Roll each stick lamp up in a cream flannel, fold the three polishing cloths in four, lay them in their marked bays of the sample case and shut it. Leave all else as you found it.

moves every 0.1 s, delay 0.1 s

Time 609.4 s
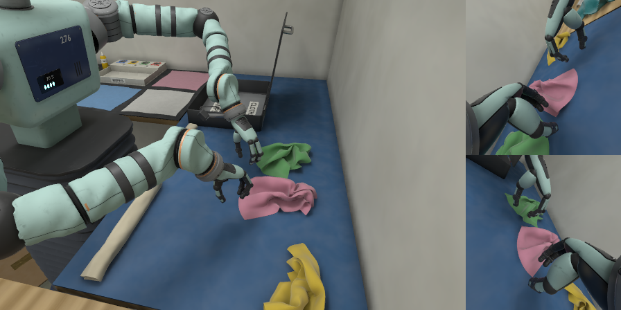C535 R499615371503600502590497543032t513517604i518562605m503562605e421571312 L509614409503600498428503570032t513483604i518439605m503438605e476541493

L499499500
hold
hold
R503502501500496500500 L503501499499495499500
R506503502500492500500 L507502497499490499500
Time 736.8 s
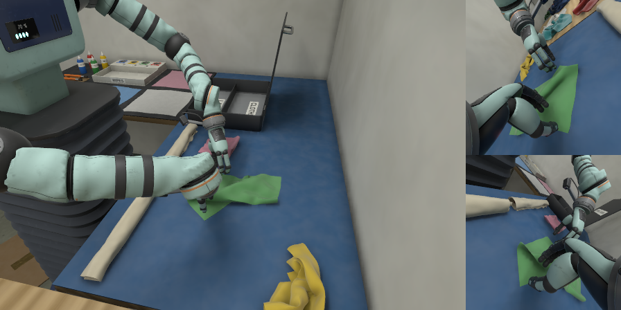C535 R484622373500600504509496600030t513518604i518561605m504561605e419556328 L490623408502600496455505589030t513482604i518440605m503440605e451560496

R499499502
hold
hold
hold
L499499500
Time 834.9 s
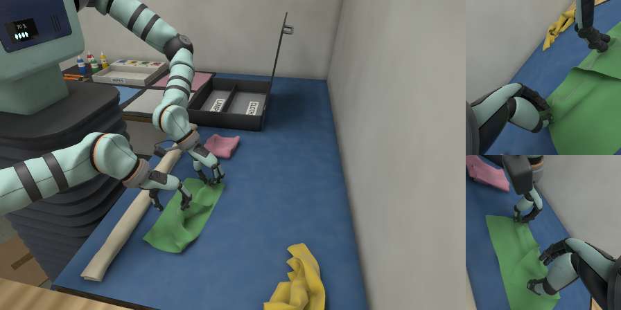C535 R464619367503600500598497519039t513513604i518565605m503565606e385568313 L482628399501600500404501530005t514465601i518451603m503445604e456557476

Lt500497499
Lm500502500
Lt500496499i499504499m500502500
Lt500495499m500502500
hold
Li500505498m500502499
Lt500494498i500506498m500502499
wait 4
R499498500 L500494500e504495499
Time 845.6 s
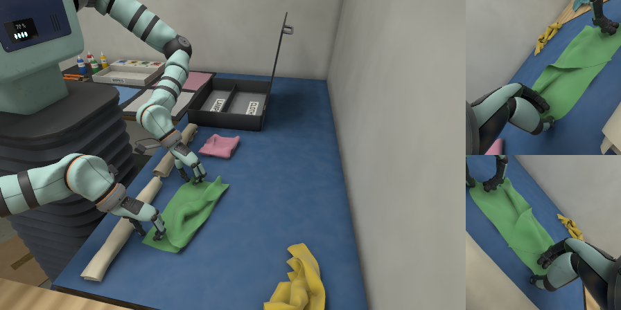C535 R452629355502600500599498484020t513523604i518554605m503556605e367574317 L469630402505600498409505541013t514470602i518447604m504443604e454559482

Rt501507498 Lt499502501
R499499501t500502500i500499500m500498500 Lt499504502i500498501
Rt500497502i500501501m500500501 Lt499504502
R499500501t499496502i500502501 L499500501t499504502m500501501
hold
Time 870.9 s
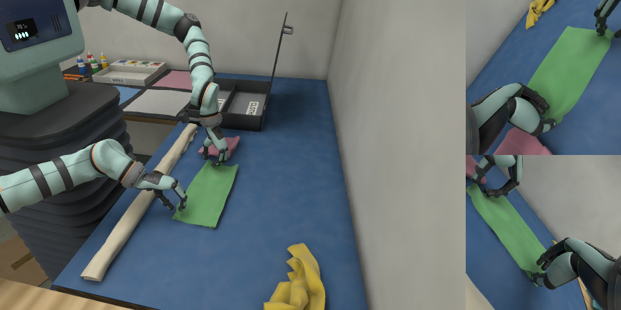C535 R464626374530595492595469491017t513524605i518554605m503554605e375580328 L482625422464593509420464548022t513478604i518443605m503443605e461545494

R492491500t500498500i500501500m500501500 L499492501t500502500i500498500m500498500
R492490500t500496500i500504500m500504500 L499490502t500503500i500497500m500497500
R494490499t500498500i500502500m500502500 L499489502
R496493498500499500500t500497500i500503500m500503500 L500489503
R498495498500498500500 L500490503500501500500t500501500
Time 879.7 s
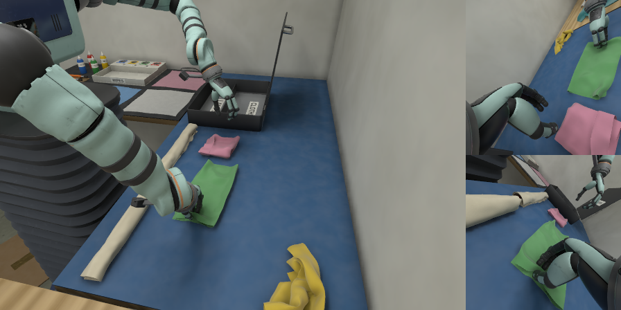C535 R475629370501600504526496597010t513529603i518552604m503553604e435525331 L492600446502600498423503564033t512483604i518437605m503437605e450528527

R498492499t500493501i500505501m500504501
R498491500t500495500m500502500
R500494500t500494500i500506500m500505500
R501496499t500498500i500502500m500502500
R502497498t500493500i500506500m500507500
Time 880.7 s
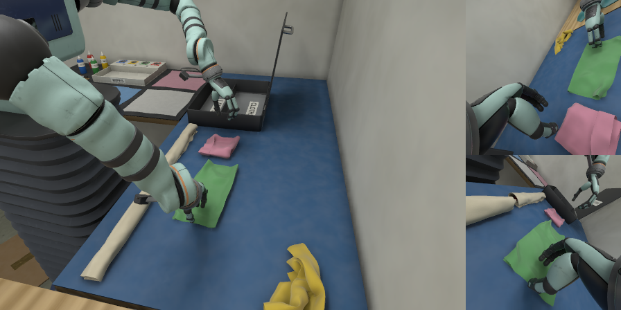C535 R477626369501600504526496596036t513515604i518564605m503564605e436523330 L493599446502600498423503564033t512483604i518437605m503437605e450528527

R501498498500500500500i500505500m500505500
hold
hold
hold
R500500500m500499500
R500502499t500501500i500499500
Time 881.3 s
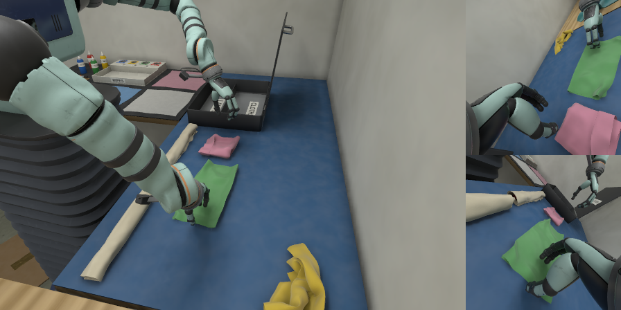C535 R478626369501600503526497596047t512510604i518569605m503570605e436523330 L492599446503600498423503564033t512483604i518437605m503437605e450528527

R501503498
R502503499501500499500
R501503499t500505500i500497500m500498500e497510499
R501502498t500501500i500499500m500499500e497509499
R500500498500500500500e499505500
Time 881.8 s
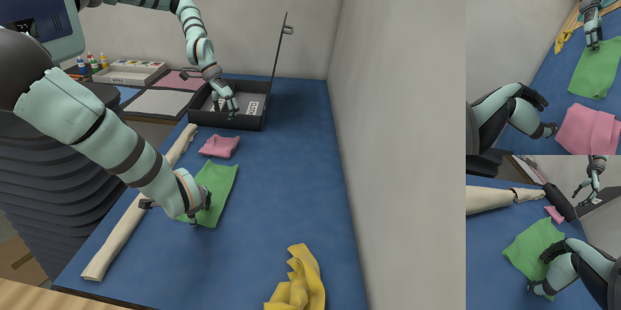C535 R479628368502600504526496596043t513512604i518567605m503568605e435526330 L493599446502600498423503564033t512483604i518437605m503437605e450528527

hold
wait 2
R499499500
hold
hold
R498500500
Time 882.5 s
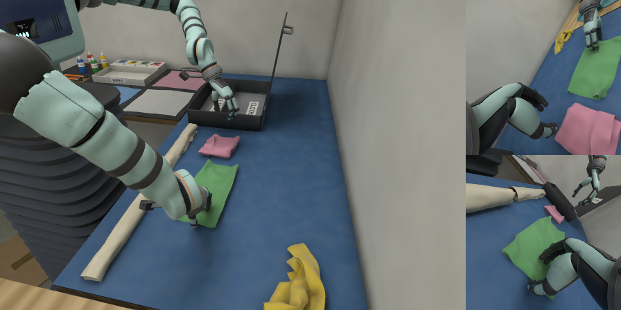C535 R480629368502600504526496596043t512511604i518567605m503568605e435527330 L492599446502600498423503564033t512483604i518437605m503437605e450528527

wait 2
Rt500501500i500499500
R499500500t501505500i500497500m500498500
Rt501509499i500494499m500497499
R499500501t501514498i500492499m500495499
R500500502t501511499
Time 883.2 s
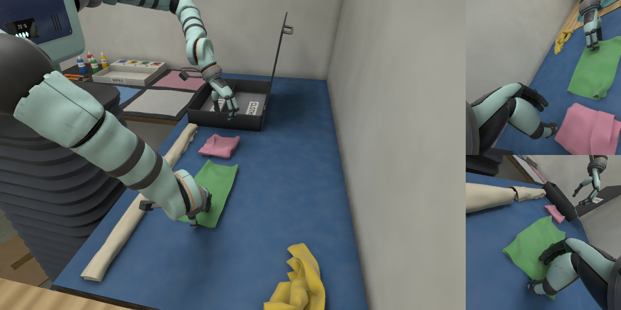C535 R479629368501600504526496596038t513514604i518563605m503566605e435527330 L492599446503600498423503564033t512483604i518437605m503437605e450528527

Rt501510499i500495500m500496500
R499499501t499495501i500503501m500499501
R499499502t499494501
Ri500503500m500500501
R499500500t499494501m500499500
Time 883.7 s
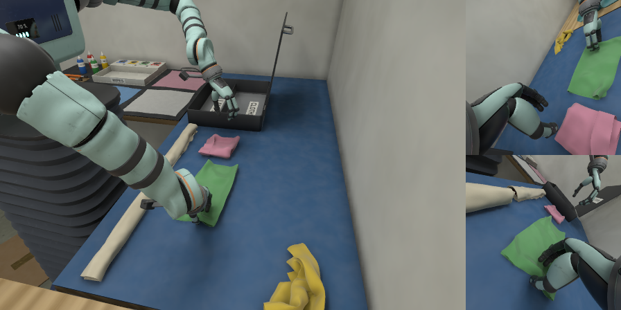C535 R480629369501600504526496596030t513520604i518562605m503562605e435528331 L492599446503600498423503564033t512483604i518437605m503437605e450528527

R499500500t499497501i500498500m500498500
R499500500t500503500i500497500
R499500500t501509499i500494499m500497499
Rt501514497i500491498m500496499
R499500501t501514497m500496499
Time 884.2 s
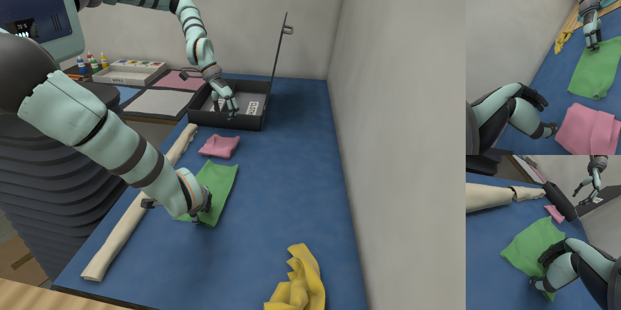C535 R480629369501600504526496596025t513521604i518558605m503560605e435528331 L492599446503600498423503564033t512483604i518437605m503437605e450528527

R500500502t501511497i500494499m500496499
Rt500504499
R499499501t500500501i500499500m500498500
Rt499497502i500501501
Rt499496502i500502501m500500501
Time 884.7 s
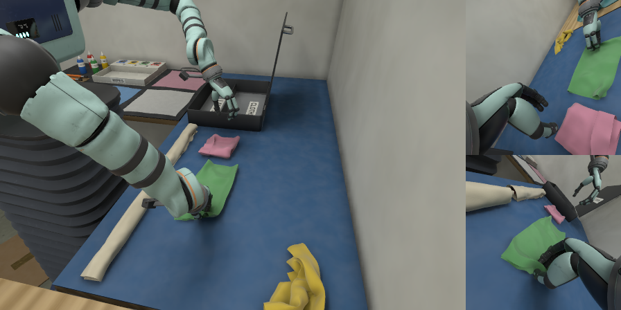C535 R480630370501600504526496596009t514532602i518551604m503555604e435528332 L492599446503600498423503564033t512483604i518437605m503437605e450528527

Rm500500501
Rt499496501i500501501
Rt499496501m500499500
Rt499496501
Rt499495501i500502500m500500501
R499500500t499495502i500502501
R499500501t499494502
Rt499497501
R499500500t500504499i500497499m500498499
R499500500t501509498i500493498m500496499
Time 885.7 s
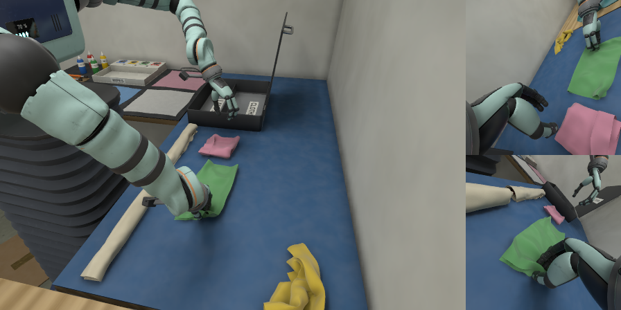C535 R480629371502600504526496596013t513528604i518553605m503554605e435528332 L492599446503600498423503564033t512483604i518437605m503437605e450528527

R500500501t501511496i499492497m500495498
Rt501510497
R499499501t500507497i500496499m500497499
R499498501
R499499501
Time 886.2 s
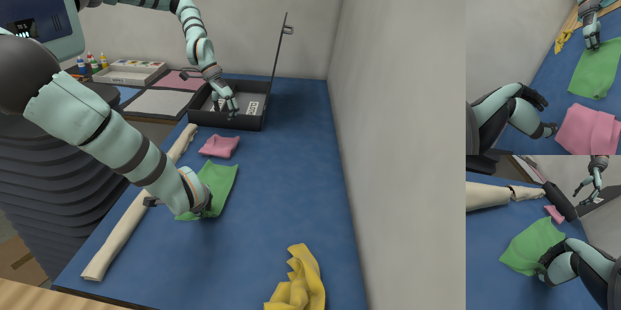C535 R480630371501600504526496596001t513535602i517547603m503549604e435528332 L492599446502600498423503564033t512483604i518437605m503437605e450528527

Rt501506498
Rm500499500
Ri499496499
Rm500498500
R499500500
Rt501507498
hold
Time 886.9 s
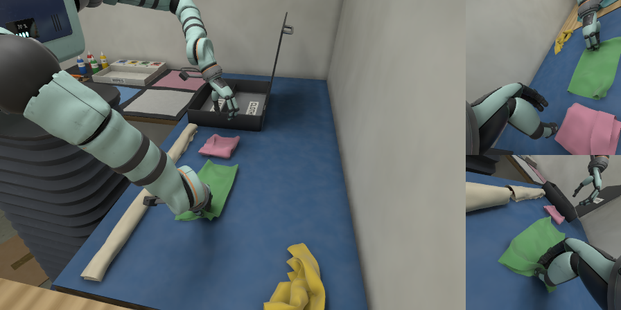C535 R480630372501600504526496596000t513535602i517547604m503547604e436528333 L492599446503600498423503564033t512483604i518437605m503437605e450528527

Ri500495499m500499500
Ri500495498
Rt501508497
Ri500495498m500498499
R499497500
R499494501499500500500
R500490503498500501500
R499487504498500501500
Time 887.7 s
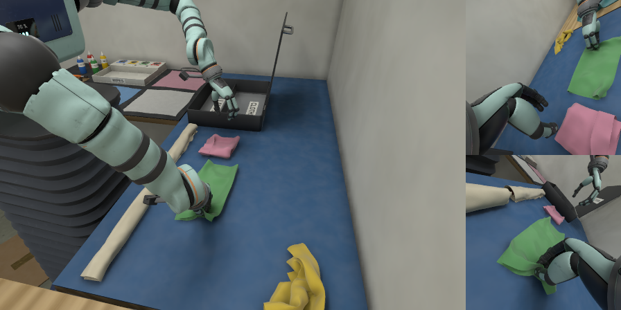C535 R481629372502600503526496596000t513536602i518547604m503546603e436527333 L492600446502600498423503564033t512483604i518437605m503437605e450528527

R500485504497500501500
R500484504497500501500
R499484504497500501500
R500485504498500501500
R500486504498500501500
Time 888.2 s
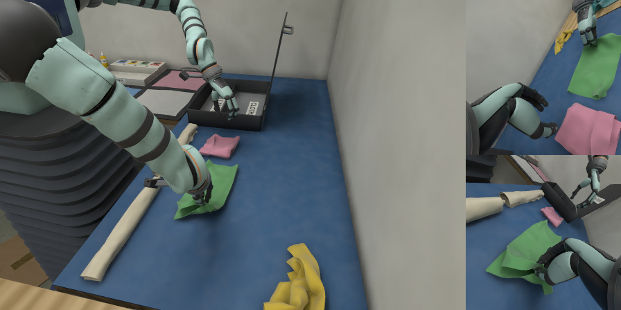C535 R481621374500600498526502596000t513536602i518547604m503545603e438518335 L492599446503600498423503564033t512483604i518437605m503437605e450528527

R500488502498500501500
R499492501
R498496501
hold
hold
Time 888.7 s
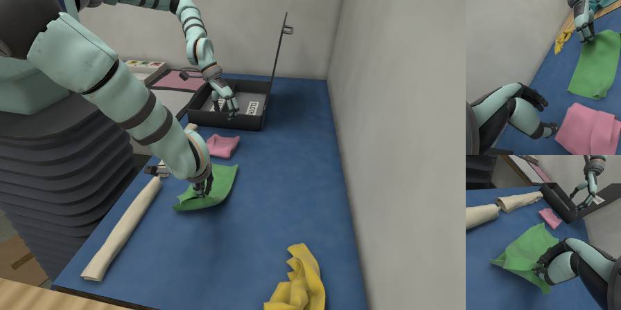C535 R481617375498600495526505596000t513536602i518547604m503545603e440513337 L492600446502600498423503564033t512483604i518437605m503437605e450528527

hold
hold
hold
R500495503
R501491507499500500500
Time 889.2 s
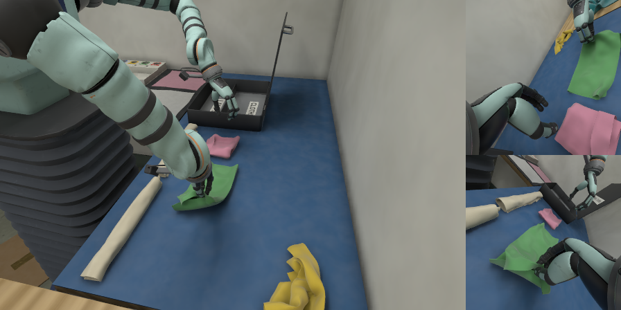C535 R481617375498600496526505596000t513536602i518547604m503545603e440513337 L492599446502600498423503564033t512483604i518437605m503437605e450528527

R502489511
R502488513
R502488512
R502489512
R502491512500499499500
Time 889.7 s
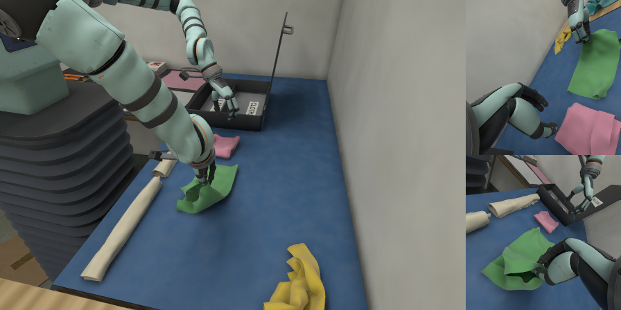C535 R483612381498600495526506596000t513536602i518547604m503545603e441508341 L492600446502600498423503564033t512483604i518437605m503437605e450528527

R502492512
R503493512500500500500
R502494512499500500500
R502494512499500500500
R502495513
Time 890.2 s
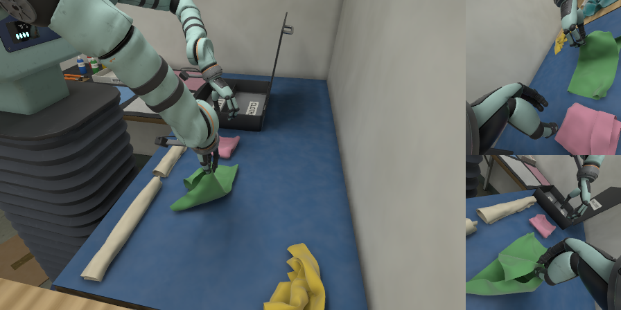C535 R485608388499600494526507596000t513536602i518547604m503545603e442505347 L492600446502600498423503564033t512483604i518437605m503437605e450528527

R502498513499500500500
R502500513
R502501513499500500500
R502502513
R503503513498500500500e501508513
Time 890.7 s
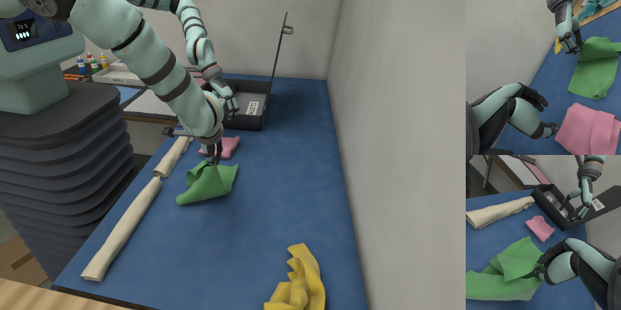C535 R486608396498600492525509596000t513536602i518547604m503545603e443506355 L492600446502600498423503564033t512483604i518437605m503437605e450528527

R502504513e501510512
R502507513498501500500e501513514
R502509513498501500500e500515514
R502510512498500500500e500518513
R501508510498500500500e500516511
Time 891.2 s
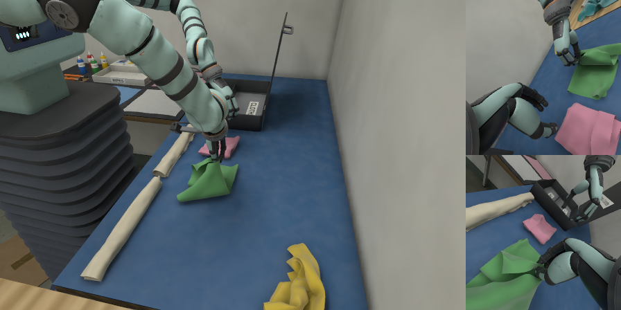C535 R489612403497599488526512596000t513536602i518547604m503545603e444511362 L492599446503600498423503564033t512483604i518437605m503437605e450528527

R500504506499500500500
hold
hold
hold
hold
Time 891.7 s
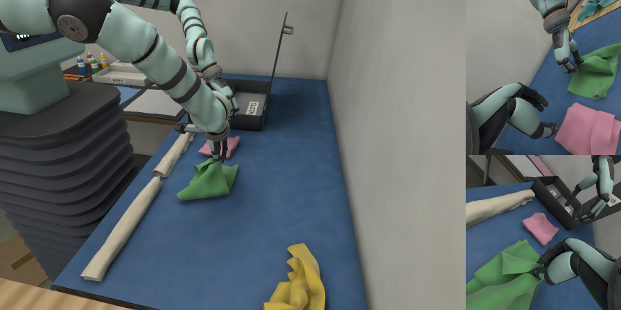C535 R489615406497599486526514596000t513536602i518547604m503545603e444515365 L492599446502600498423503564033t512483604i518437605m503437605e450528527

hold
R499499498
hold
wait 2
R499501502
R500504506
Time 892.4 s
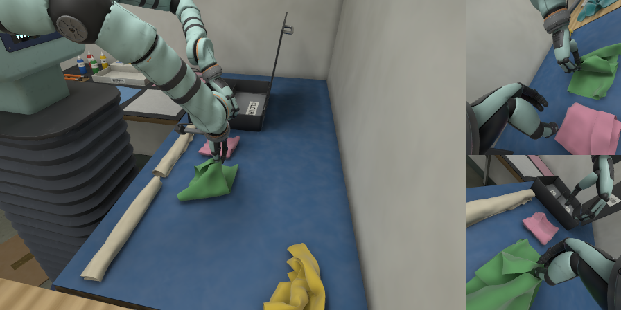C535 R489615406497599486526514596000t513536602i518547604m503545603e444515365 L492600446502600498423503564033t512483604i518437605m503437605e450528527

R500506508e498514505
R500507509e498517504
R501507509e497517506
R501507509e496516507
R501507509
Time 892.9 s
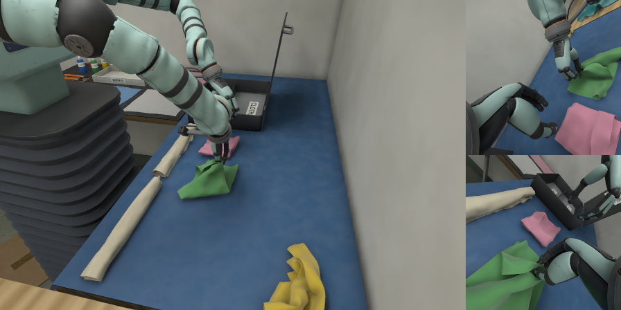C535 R490619410496599486525514596000t513536602i518547604m503545603e443522368 L492600446502600498423503564033t512483604i518437605m503437605e450528527

R501507509
R501506508
R500506507
R500505506
R500503504e495515503
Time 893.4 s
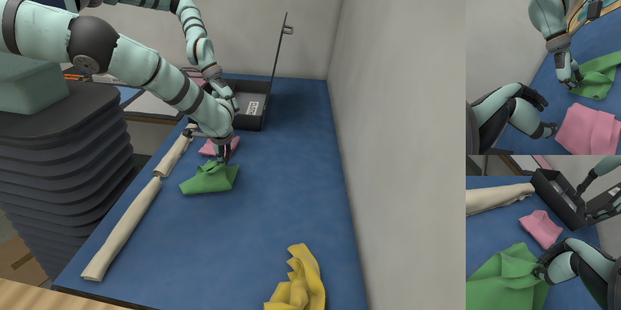C535 R491624416496599486525514596000t513536602i518547604m503545603e440530373 L492599446502600498423503564033t512483604i518437605m503437605e450528527

R499500502e497510500
R498499500e499504501
Re500501502
hold
hold
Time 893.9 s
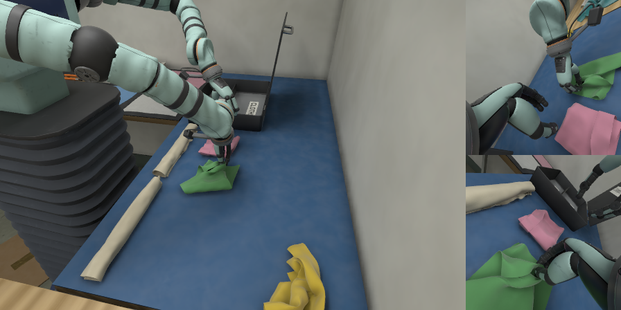C535 R492625417497599486526514596000t513536602i518547604m503545603e439533373 L492600446502600498423503564033t512483604i518437605m503437605e450528527

R499498500501500500500
R499499501t501503499i500497499m500501501
R499499502501500500500t500496501i500501500m500504501
R499499503t500491502i500504501m500506502
R499499504502501499500t500487502i500509501m500509501e497508499
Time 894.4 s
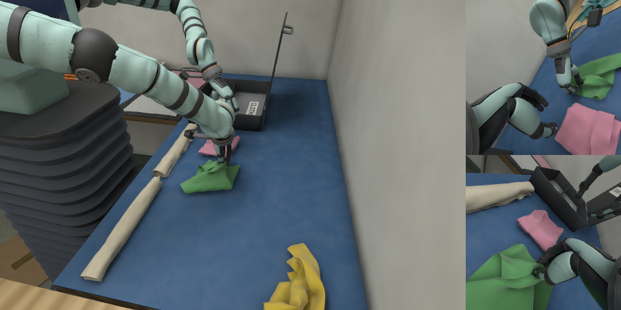C535 R492625418496599487526513596000t513536603i518547604m503546604e438535374 L492599446502600498423503564033t512483604i518437605m503437605e450528527

R498499503t500492502i500505501m500504501e498507497
R498499502t500491500i500508500m500507500e498506500
R499499502501500500500t500494500m500505500
hold
hold
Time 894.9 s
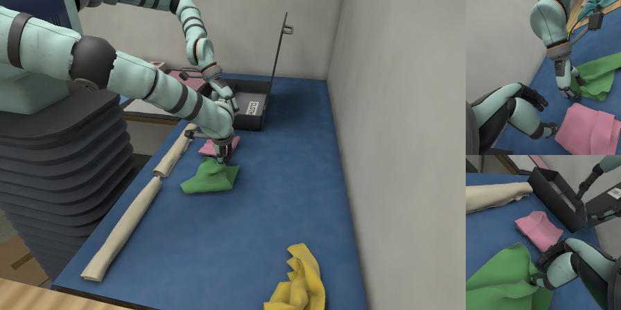C535 R492626420497599490526511596021t513522604i518557605m503556605e437538374 L492600446502600498423503564033t512483604i518437605m503437605e450528527

hold
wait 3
R497498499
hold
hold
hold
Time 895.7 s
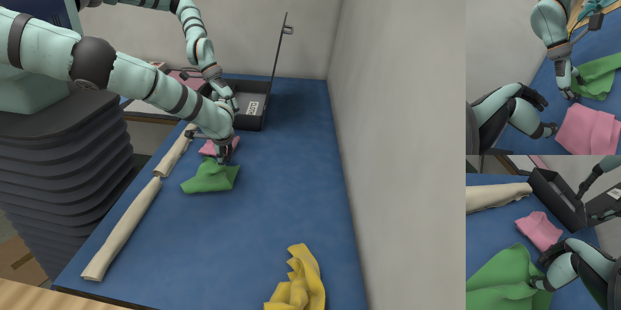C535 R492626420497599490526511596026t513520604i518559605m503558605e437537374 L492600446502600498423503564033t512483604i518437605m503437605e450528527

R500498499501503499500
R502498499502506499500
R504498498502508499500
R505499498502509498500e500504494
R505499498503510498500e499505492
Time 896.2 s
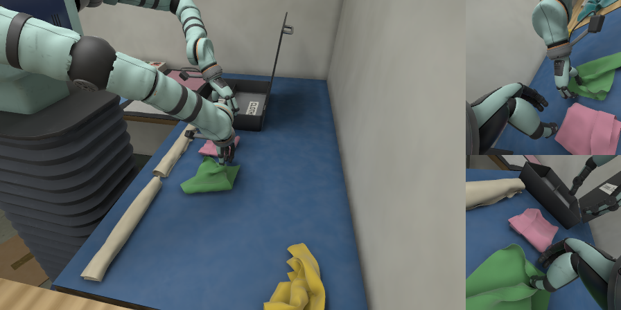C535 R494626420497600492536508593026t513520604i518559605m503558605e438537373 L492600446502600498423503564033t512483604i518437605m503437605e450528527

R506499497503511499500e499504494
R506498498502510499500e498503498
R505498498502510498500e500503497
R506498498502511498500e499502498
R506499498501510499500e498503501
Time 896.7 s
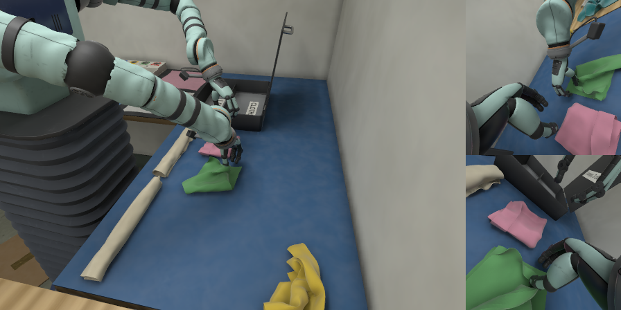C535 R498626419499600497554503584026t513520604i518559605m503558605e438538369 L493599446503600498423503564033t512483604i518437605m503437605e450528527

R506499499501510499500e498503503
R506498499501511499500e498502504
R506498499501510499500e497502505
R505498499501509499500e498502505
R504498499501508499500e499502504
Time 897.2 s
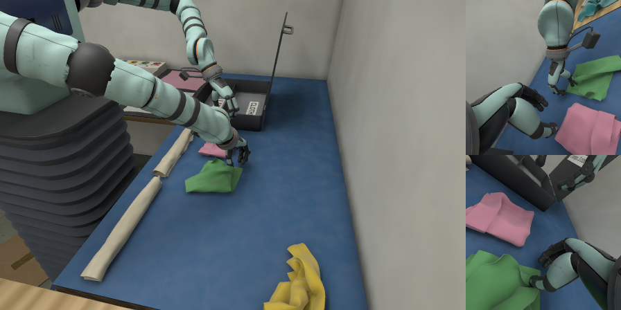C535 R502627419499600500569501572026t513520604i518559605m503558605e437539371 L493600446502600498423503564033t512483604i518437605m503437605e450528527

R503497499500506499500e499501504
R501498499500503499500
R499498499
hold
hold
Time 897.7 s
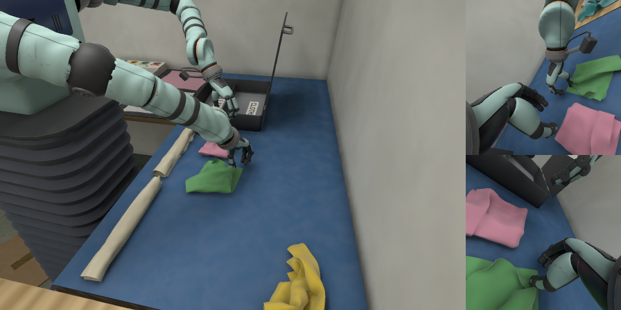C535 R504626419501600500574500567026t513520604i518559605m503558605e437540372 L492600446502600498423503564033t512483604i518437605m503437605e450528527

R498491500
R499485500
R499483500
R498482500500501501500e506483495
R494483497500502501500e507477496
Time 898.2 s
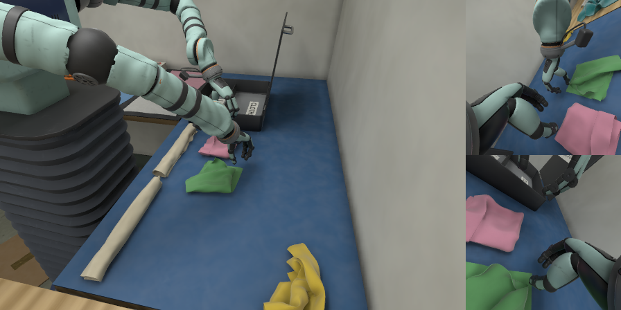C535 R504621419501600500574500567026t513520604i518559605m503558605e439534371 L493600446502600498423503564033t512483604i518437605m503437605e450528527

R489486493500503500500e508467502
R482488485500505500500 L498500496500503500500i500501500m500501500
R476490479500507501500 L496503492500507500500t500499500i500502500m500502500
R473490475500509501500 L495505487500511500500t501496500m500501500
R471492475500510500500 L494508484500514500500t500499500i500502500m500502500
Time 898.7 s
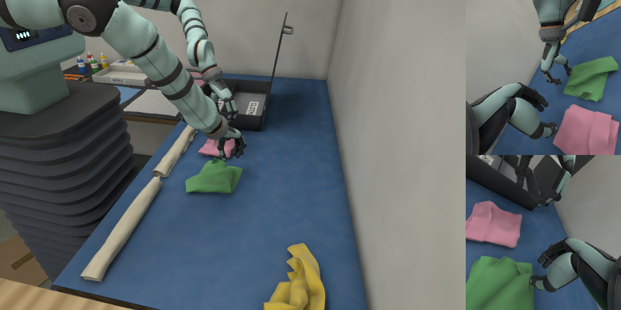C535 R496615412500600500580500559026t513520604i518559605m503558605e443514372 L492601444502600497428503569032t512483604i518439605m503439605e451528526

R472494477499510500500e500478498 L493509482500515499500t500498500i500502500
R473496482499510501500e500484492 L494510482500514499500t500494499i500505499m500503499
R474498487500510501500e500490494 L494511482500513500500t500499500i500501500m500501500
R476500491500511500500e500495497 L494511483500513500500t501495500i500503500m500502500
R477500493500511499500e500498497 L494512483500512500500t500502501i500498501m500500501
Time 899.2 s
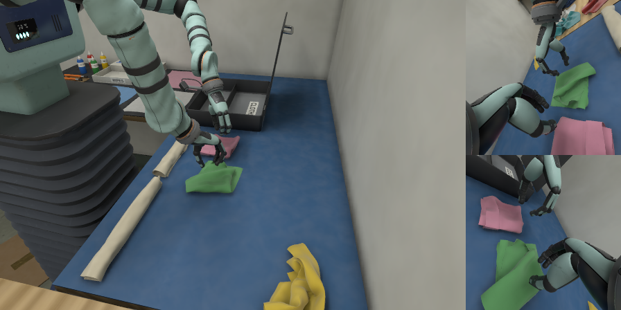C535 R482613402501600500591499542026t513520604i518559605m503558605e443502370 L489607435502600497449504586024t513478604i518442605m503441605e456530519

R476501494500511499500e500500496 L493514483500511500500i500499500
R476501495500511499500e501505493 L493513484500511500500
R477502495501511499500e501507490 L493513485500510500500
R482502496501509499500e501508491 L494511486500509500500
R486500498500507499500e501507492 L496506488500507500500
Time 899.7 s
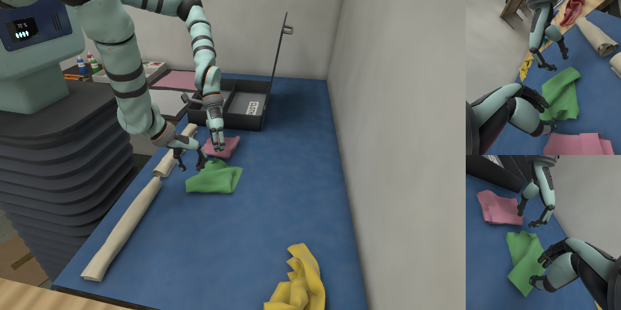C535 R471614399503600501598497522026t513520604i518559605m503558605e444503367 L486616426501600497468504595026t513480605i518441605m503441606e461531509

R491501498500504500500 L497504494
L499499498500501500500
hold
hold
hold
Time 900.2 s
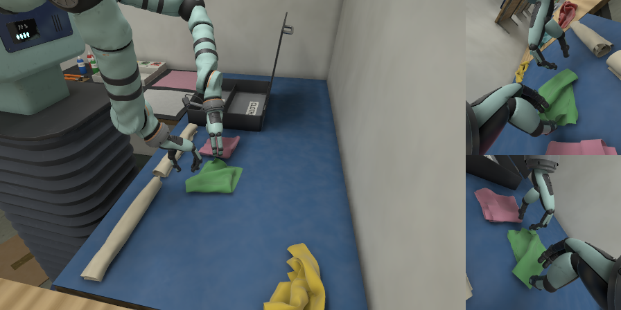C535 R468615398503600501598497517026t513520604i518559605m503558605e444504364 L486617424501600496473504596026t513480605i518441605m503441606e464531504

hold
hold
R500499500
hold
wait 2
L498502499
